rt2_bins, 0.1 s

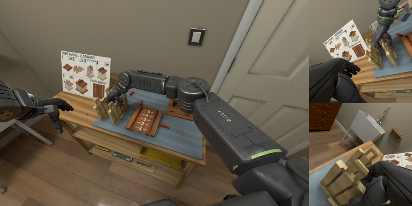R 614 102 111, 0 0 -100, 36 93 0, 32, tips 13 17 104, 18 61 105, 3 62 105, -10 63 102, -23 64 92. L 442 242 243, 0 0 -100, -100 0 0, 81, tips 13 10 103, 18 -89 104, 3 -90 105, -11 -90 102, -24 -88 86. Base. Head -12 44. Camera 135 -15 561, 70 -15 -70, -21 -98 0

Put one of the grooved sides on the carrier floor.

0 128 128 128 128 128 128 176 128 130 128 128 126 128 128 126 128 128 126 128 128 126 128 128 128 128 128 128 128 0 128 128 128 128 128 128 128 128 128 128 128 128 128 128 128 128 128 128 128 128
